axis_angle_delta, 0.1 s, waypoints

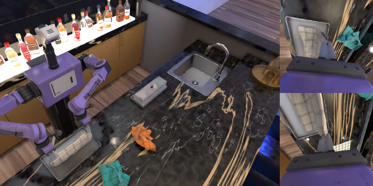R 517 -352 191, 28 0 -96, 96 0 28, 3. L 519 -114 192, 29 0 -96, 96 -1 29, 3. Base. Camera 1121 -455 1261, -40 55 -73, 75 65 8

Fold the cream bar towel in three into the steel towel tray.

right position: -2.4 0.0 2.7; rotation: 0.12 0.99 0.01 1.9; gripper: 0.0
left position: -2.4 0.0 2.7; rotation: 0.12 0.99 -0.03 2.0; gripper: 0.5
base: 0.0 0.0 0.0
